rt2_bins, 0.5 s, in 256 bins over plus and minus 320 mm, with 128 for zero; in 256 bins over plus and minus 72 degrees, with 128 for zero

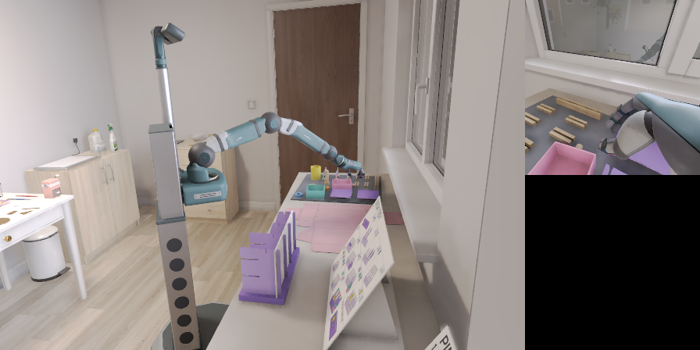R 861 116 108, 33 48 -81, 86 -51 5, 21, tips 15 29 125, 21 65 126, 5 65 125. Base. Camera -84 -1543 669, 25 93 -28, 96 -27 -5

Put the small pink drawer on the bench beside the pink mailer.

0 135 150 124 128 128 135 202 128 128 128 128 128 128 128 128 128 128 128 128
